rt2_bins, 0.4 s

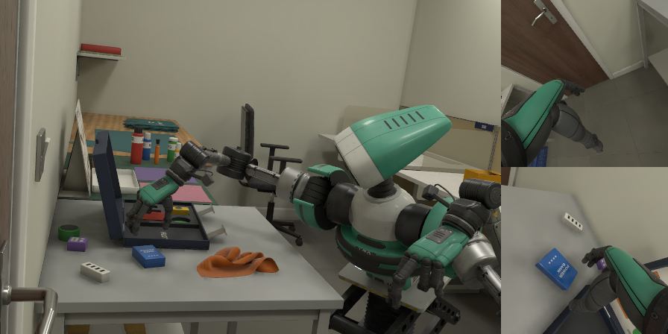R 619 -383 79, -3 -18 -98, 99 -10 -1, 78, tips 15 0 124, 24 93 125, 7 93 125, -10 40 66, -22 39 60. L 541 328 153, -1 0 -100, -96 27 1, 96, tips 15 12 123, 23 -106 124, 6 -106 125, -10 -40 66, -22 -39 60. Base. Camera 1476 746 541, -72 -67 -19, -69 71 12

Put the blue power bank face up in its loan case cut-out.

0 138 144 127 124 127 108 47 128 128 128 128 128 128 128 128 128 128 128 128 128 128 128 128 128 128 128 128 128 0 128 128 128 128 128 128 128 128 128 128 128 128 128 128 128 128 128 128
